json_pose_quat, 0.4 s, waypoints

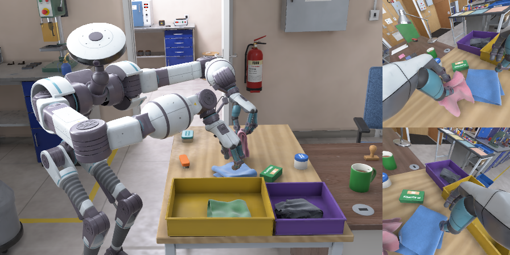R 775 138 104, -4 25 -97, 94 -31 -12, 46, tips 21 25 153, 30 91 154, 6 91 154. L 692 337 134, 7 -25 -97, -97 -26 0, 6, tips 29 -41 154, 35 -67 155, 6 -67 153. Base. Camera 1523 -931 757, -62 69 -37, 75 66 -3
{"right": {"position": [0.775, 0.138, 0.104], "rotation": [0.116, -0.807, -0.576, -0.056], "gripper": 0.046, "thumb": [0.021, 0.025, 0.153], "index": [0.030, 0.091, 0.154], "middle": [0.006, 0.091, 0.154]}, "left": {"position": [0.692, 0.337, 0.134], "rotation": [0.077, 0.787, -0.604, 0.103], "gripper": 0.006, "thumb": [0.029, -0.041, 0.154], "index": [0.035, -0.067, 0.155], "middle": [0.006, -0.067, 0.153]}, "base": [0.000, 0.000, 0.000]}

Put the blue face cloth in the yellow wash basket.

{"right": {"position": [0.780, 0.147, 0.098], "rotation": [0.112, -0.811, -0.573, -0.034], "thumb": [0.022, 0.025, 0.153], "index": [0.031, 0.091, 0.154], "middle": [0.006, 0.091, 0.155]}, "left": {"position": [0.702, 0.337, 0.134], "rotation": [0.086, 0.718, -0.684, 0.095], "gripper": 0.000, "thumb": [0.025, -0.072, 0.142], "index": [0.029, -0.047, 0.146], "middle": [0.006, -0.060, 0.150]}}
